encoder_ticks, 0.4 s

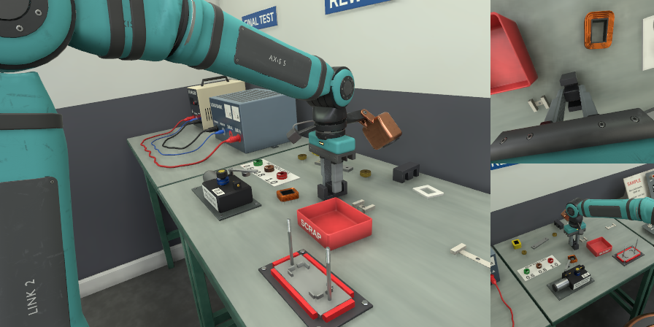R joints 1 6 106 0 67 19, 696 -6 33, 0 0 -100, 33 94 0, 27. Camera 129 -408 357, 58 74 -34, 75 -65 -12
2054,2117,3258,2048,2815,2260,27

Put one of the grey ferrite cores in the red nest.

2086,2046,3264,2048,2880,2070,0
